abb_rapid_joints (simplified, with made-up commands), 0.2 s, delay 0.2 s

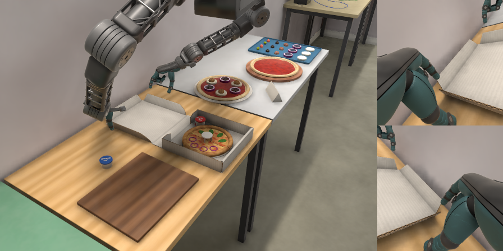R joints -13 34 -48 106 -22 -20 52, 313 -36 70, 17 31 -93, 84 45 31, 49, tips 15 3 124, 15 91 125, 6 43 74, -10 41 66. L joints 25 68 -83 91 13 21 41, 362 285 70, 11 -32 -94, -64 70 -31, 49, tips 15 -3 124, 15 -91 126, 6 -44 74, -10 -41 66. Torso joints 563. Base. Camera -420 1196 811, 36 -75 -55, -90 -43 0
T_ROB_R: MoveAbsJ [-13.0,33.7,-48.4,105.7,-21.8,-19.6,52.0], v10, fine, tool0;
T_ROB_R: g_MoveTo 49.0;
T_ROB_R: Set_thumb [15.1,3.1,124.4];
T_ROB_R: Set_index [14.9,90.8,125.3];
T_ROB_R: Set_middle [6.3,43.4,74.5];
T_ROB_R: Set_ring [-10.0,40.6,66.4];
T_ROB_L: MoveAbsJ [24.9,68.2,-83.0,91.2,12.9,20.8,40.6], v10, fine, tool0;
T_ROB_L: g_MoveTo 49.5;
T_ROB_L: Set_thumb [14.9,-3.0,124.4];
T_ROB_L: Set_index [15.2,-91.0,125.6];
T_ROB_L: Set_middle [6.4,-43.9,74.0];
T_ROB_L: Set_ring [-10.4,-40.7,65.7];
Set_torso [562.9];
Set_base [0.0,0.0,0.0];

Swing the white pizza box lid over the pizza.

T_ROB_R: MoveAbsJ [-20.0,30.1,-40.0,105.0,-19.1,-15.3,59.9], v200, fine, tool0;
T_ROB_R: g_MoveTo 49.1;
T_ROB_R: Set_thumb [15.5,2.7,124.4];
T_ROB_R: Set_index [15.0,90.7,125.3];
T_ROB_R: Set_middle [6.3,43.4,75.0];
T_ROB_R: Set_ring [-10.0,40.6,66.5];
T_ROB_L: MoveAbsJ [25.0,67.9,-84.0,88.0,19.9,24.2,52.3], v80, fine, tool0;
T_ROB_L: g_MoveTo 49.6;
T_ROB_L: Set_thumb [14.9,-3.2,124.4];
T_ROB_L: Set_index [15.1,-91.1,125.6];
T_ROB_L: Set_middle [6.4,-43.9,74.1];
T_ROB_L: Set_ring [-10.4,-40.7,65.8];
Set_base [0.0,-0.1,0.0];
